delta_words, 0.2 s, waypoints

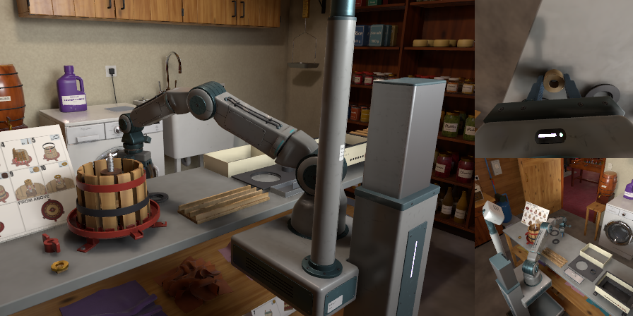R -362 483 1302, 0 100 1, 97 0 -26, 39. Base. Camera 1265, 0 28 96, 100 -1 0

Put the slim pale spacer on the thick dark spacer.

R right 10 up 70 near 10 tipnear 1 close 10
